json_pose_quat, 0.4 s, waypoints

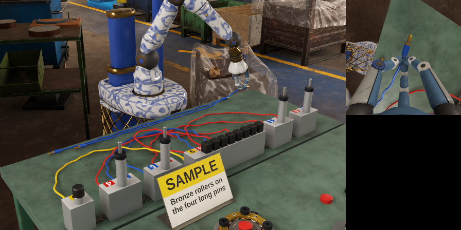R 348 351 69, 3 26 -96, 99 -12 0, 0, tips 0 -11 147, 6 4 148, -3 4 144. Base. Camera 1649 -1074 764, -72 56 -40, 61 79 -1
{"arm": {"position": [0.348, 0.351, 0.069], "rotation": [0.089, -0.742, -0.657, -0.099], "gripper": 0.000, "thumb": [0.000, -0.011, 0.147], "index": [0.006, 0.004, 0.148], "middle": [-0.003, 0.004, 0.144]}, "base": [0.000, 0.000, 0.000]}

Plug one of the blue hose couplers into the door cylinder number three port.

{"arm": {"position": [0.392, 0.346, 0.084], "rotation": [0.079, -0.828, -0.543, -0.114], "gripper": 0.026, "thumb": [0.000, 0.014, 0.132], "index": [-0.023, -0.013, 0.122], "middle": [0.019, -0.011, 0.126]}}
